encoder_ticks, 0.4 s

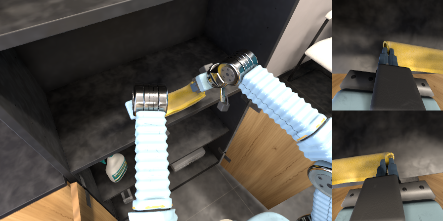R joints -58 32 -52 63 1 65 13, 623 -94 902, 57 3 -82, -3 -100 -6, 9. L joints -12 26 22 60 -37 71 23, 637 111 902, 57 -11 -82, -10 -99 6, 5. Torso joints 242. Camera 242 250 1437, 52 -30 -80, -51 -86 0
1393,2407,1452,2766,2057,2784,2196,9,1915,2346,2293,2733,1623,2856,2305,5,242

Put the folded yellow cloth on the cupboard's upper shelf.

1255,2328,1382,2865,1979,2804,2203,5,1849,2242,2276,2880,1574,2887,2447,0,242
